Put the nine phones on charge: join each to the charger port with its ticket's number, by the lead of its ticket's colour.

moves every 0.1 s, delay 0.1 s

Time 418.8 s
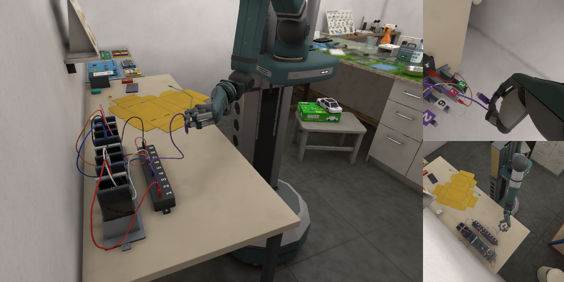C531 R482579401405519473527500404000t517539608i519552609m507546562e538481465

B445500508
B444499508
B448499507
B457500504
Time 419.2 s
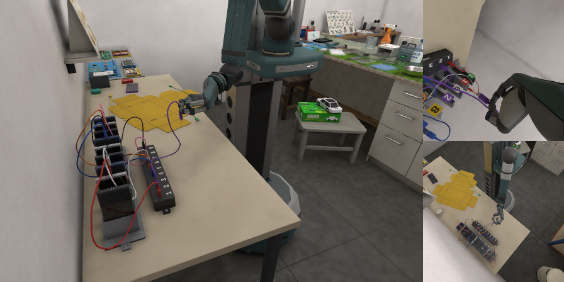C531 R475579423406518471530499405000t517539608i519552609m507546562e530481490

B471500502
B486500502
hold
hold
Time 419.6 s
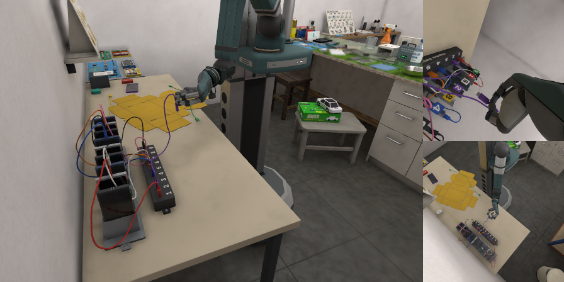C531 R472579433406518470531499405000t517539608i519552609m507546562e527481497

hold
hold
hold
hold
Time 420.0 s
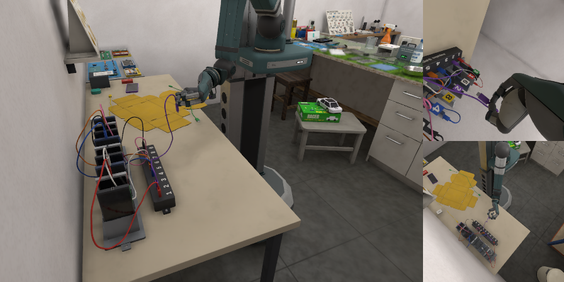C531 R472579432406518470530499405000t517539608i519552609m507546562e527481497

hold
hold
R495486494501500501500
R489470487
